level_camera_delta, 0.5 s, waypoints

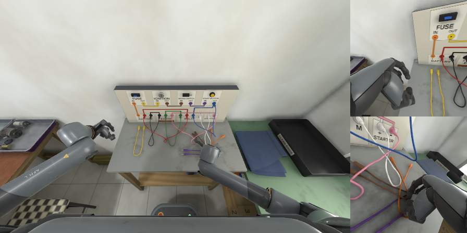R 221 699 307, -9 99 8, 87 3 50, 0, tips 18 38 107, 25 54 107, 6 44 66, -13 41 58. L -329 532 342, 36 92 13, 57 -11 -82, 10, tips 17 -28 108, 26 -65 109, 6 -44 75, -13 -40 67. Base. Head 0 49. Camera 700, 0 75 66, 100 0 0

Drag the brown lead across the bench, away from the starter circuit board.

R499495499499500500500t500504498i500497499m500501498r500501499 L500500500500500500501t500500500i500500500m500500499r500500500 B500500500 E501500
